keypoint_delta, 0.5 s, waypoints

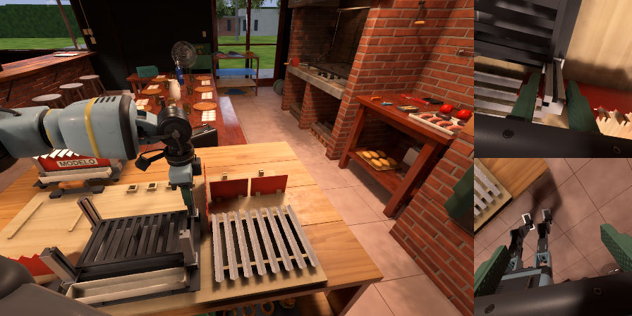R 339 193 156, 0 100 0, 96 0 -29, 110. L -134 390 388, 1 100 0, -15 0 99, 32. Base. Head 17 34. Camera 526, 0 57 83, 100 0 0

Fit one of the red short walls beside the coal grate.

R500499500501500499501500499 L516441507492501488508501513 B500500500
